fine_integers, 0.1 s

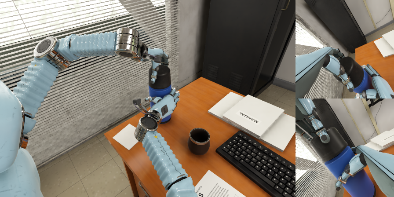R 692 149 141, 15 94 -30, 99 -15 3, 100, tips 17 33 127, 25 149 126, 7 150 127, -11 150 122, -27 143 106. L 695 141 258, 0 0 -100, -91 -41 0, 99, tips 17 -32 126, 25 -148 127, 6 -148 127, -12 -141 122, -27 -141 107. Camera 294 -348 618, 45 66 -61, 78 -61 -9
69245,14920,14061,-15480,-13632,-11704,10047,1702,3260,12743,2513,14897,12607,684,15016,12657,-1128,14953,12195,-2704,14314,10558,69455,14063,25771,26359,-17033,16,9908,1662,-3227,12617,2507,-14777,12665,579,-14793,12693,-1200,-14146,12217,-2742,-14065,10662

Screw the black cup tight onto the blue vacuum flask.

69150,14963,13685,-15441,-13620,-11709,8563,1498,5464,12847,2350,12066,13008,656,13285,12809,-1034,14425,12315,-2540,13716,10844,69724,14464,25438,22136,-22246,3,8443,1714,-5415,12732,2396,-12541,12971,663,-13307,12795,-1159,-13491,12304,-2744,-14065,10659
